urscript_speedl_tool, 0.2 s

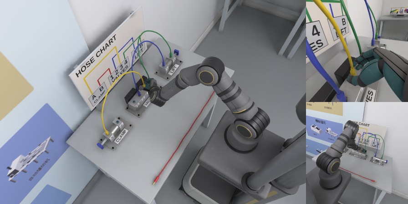R -116 1059 728, -66 67 34, 48 3 87, 25, tips 12 21 104, 20 58 105, 5 58 105. Base. Camera 1152, -6 86 50, 100 7 0

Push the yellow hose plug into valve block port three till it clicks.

speedl(in_tool([0.018, -0.005, -0.012, -0.05, -0.61, 0.01]), a=5)
rq_move(177)
set_thumb([0.000, 0.000, 0.000])
set_index([0.000, 0.000, 0.000])
set_middle([0.000, 0.000, 0.000])
set_base([0.000, 0.000, 0.00])
